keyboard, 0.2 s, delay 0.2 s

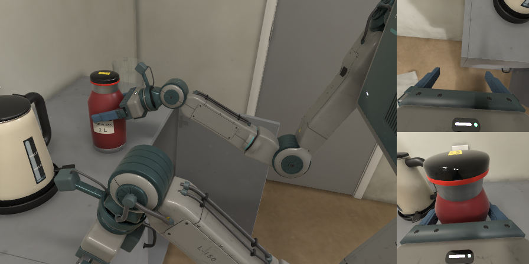R -232 409 771, -94 34 7, 8 0 100, 100. L -140 452 329, -42 90 8, 20 0 98, 110. Camera 1429, 4 51 86, 100 -8 0

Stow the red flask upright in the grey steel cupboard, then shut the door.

R> d26 r14 w23 e4 x10
